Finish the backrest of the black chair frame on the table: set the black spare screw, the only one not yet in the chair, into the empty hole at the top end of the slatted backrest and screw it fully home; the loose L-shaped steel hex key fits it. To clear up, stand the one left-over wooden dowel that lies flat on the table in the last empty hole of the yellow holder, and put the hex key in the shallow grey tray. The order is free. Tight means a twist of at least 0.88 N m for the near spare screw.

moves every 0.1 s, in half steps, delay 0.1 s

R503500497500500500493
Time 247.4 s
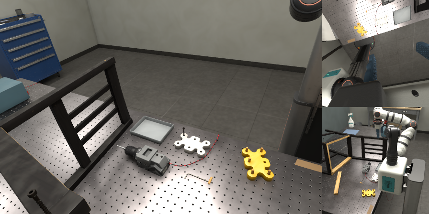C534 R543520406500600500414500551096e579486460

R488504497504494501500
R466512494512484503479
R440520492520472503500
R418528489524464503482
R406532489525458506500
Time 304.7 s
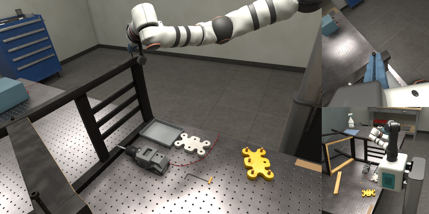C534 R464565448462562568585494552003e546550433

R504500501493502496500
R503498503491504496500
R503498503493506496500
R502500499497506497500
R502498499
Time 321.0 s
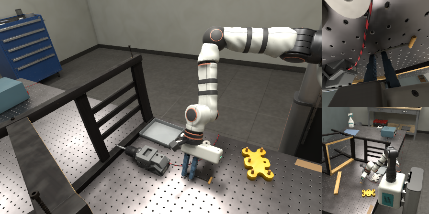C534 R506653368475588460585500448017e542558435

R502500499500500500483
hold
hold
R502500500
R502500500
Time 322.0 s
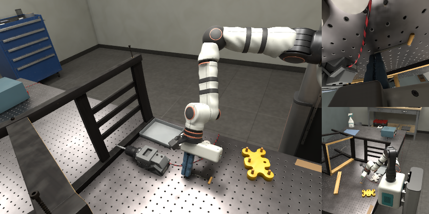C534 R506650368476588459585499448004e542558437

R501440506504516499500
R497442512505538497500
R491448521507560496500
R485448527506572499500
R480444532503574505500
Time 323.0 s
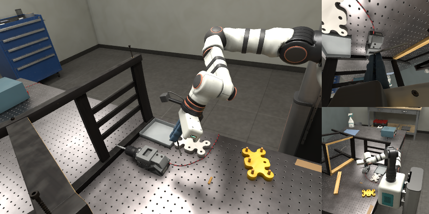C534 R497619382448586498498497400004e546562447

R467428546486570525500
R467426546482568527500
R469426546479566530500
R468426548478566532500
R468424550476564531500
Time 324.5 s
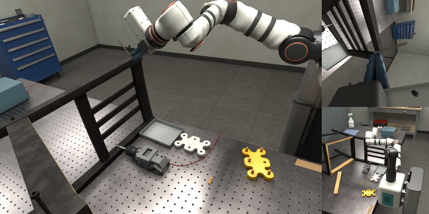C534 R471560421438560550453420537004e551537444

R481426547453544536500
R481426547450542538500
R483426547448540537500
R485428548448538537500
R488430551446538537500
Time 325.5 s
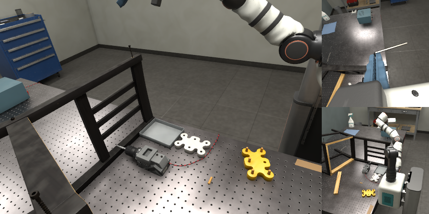C534 R463523448429561536540493591004e558526443

R501484513488508509500
R501494502
hold
R503500497
hold
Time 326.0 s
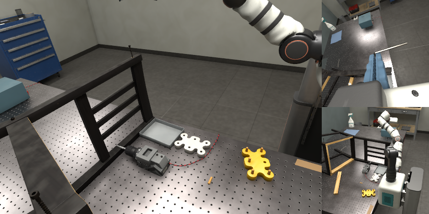C534 R462520450427560534545504589004e559525443

hold
hold
R505502497
hold
R502500499
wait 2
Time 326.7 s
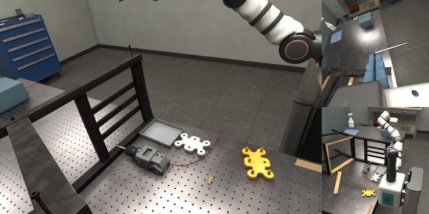C534 R463520450427560534545504589004e559525444

R504502499
R504514499e499516498
R502528499e497530493
R503540497e498542500
R503550497e498550510
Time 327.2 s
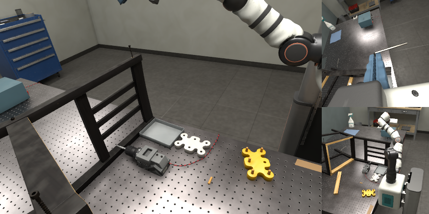C534 R463524450428560534545504589004e559528444

R502550499e496550509
R504544501e497544503
R504542499e498544500
R503542497e499544498
R503538497e499540496
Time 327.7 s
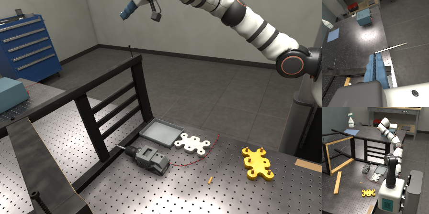C534 R463538450427560534545504589004e559544446

R502538499e499540498
R504538499e499540498
R504536499e500538492
R502526499e500528484
Re499514487
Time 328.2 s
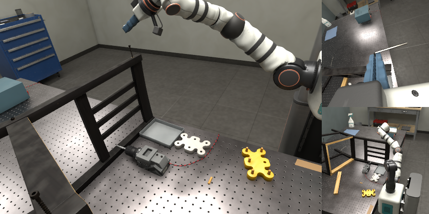C534 R463548450428560534545503589004e559553444

hold
hold
hold
hold
R504520499500494500500
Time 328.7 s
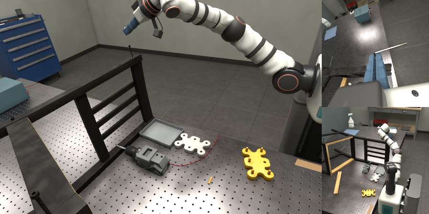C534 R463549450427560534545503589004e559553443

R507536497498490500500
R505538497498490501500
R505532495500490502500
R505518495
R503506497500498500500
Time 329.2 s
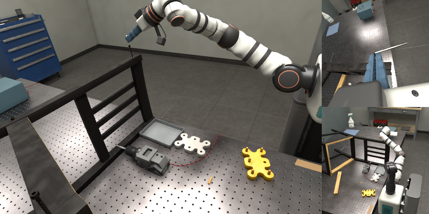C534 R463557450424559527537505593004e557565454

hold
hold
R502500499
hold
hold
R502500499503498507500
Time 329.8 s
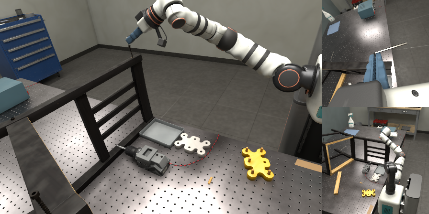C534 R463557450424559527537505593004e557565454

R502502499505498513500
R502504499506500518500
R503502497506500518500
R501500494504500511500
R501498496
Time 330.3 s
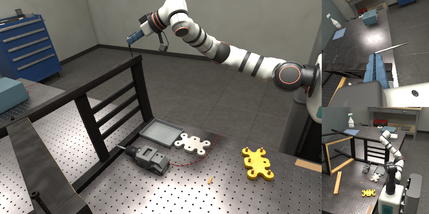C534 R464558449417548529535505593004e551580455

hold
hold
R502502499
R502504499
R502504499
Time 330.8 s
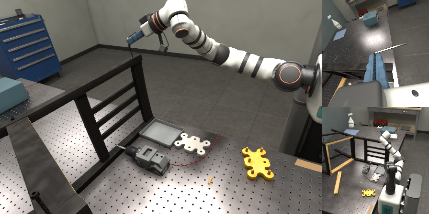C534 R464558449417548529535505593004e551581455

hold
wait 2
R502500499
hold
hold
R503502497
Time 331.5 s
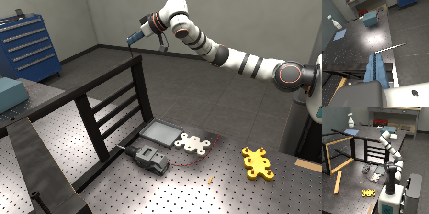C534 R464558450417548529536505593004e551582455

R505502495
R505502495500508498500
R503502497503516497500
R503502497503520497500
R503502497501520496500
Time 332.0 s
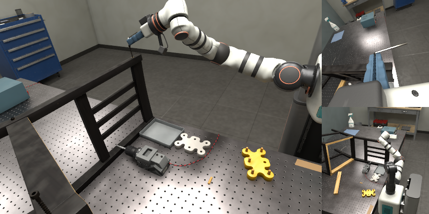C534 R464558449419547535541504591004e552578455

R503502497501520496500
R503502497501520496500
R503502497501522496500
R503502497503522497500
R501502496503522497500
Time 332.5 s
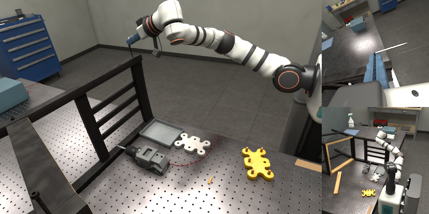C534 R464558449429548551559501581004e554566451

R501502496501520496500
R501502496501520496500
R503502497501520496500
R503502497499512496500
R500502498495504495500
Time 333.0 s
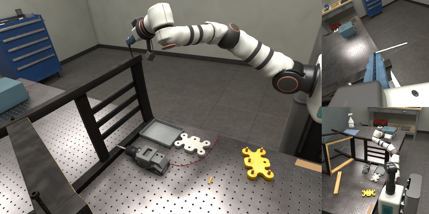C534 R464558449442548565574498567004e554558439

R502502499
hold
R503502497498500500500
hold
hold
R500500498
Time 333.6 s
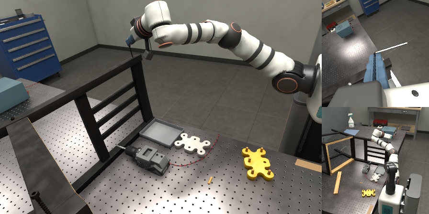C534 R464558449444551565575498566004e554557436

R500498498498498500500
R502498499498486501500
R504498501499474504500
R503498503497470505500
R501500502497468505500
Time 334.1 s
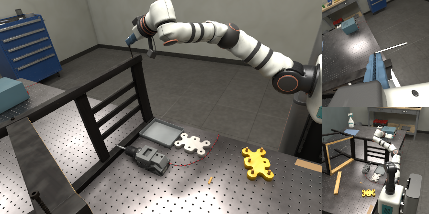C534 R464558449435551557566500575004e555559443

R502500499499468506500
R502500499499470506500
R500500498499470506500
R500500498499472506500
R502500499499484504500
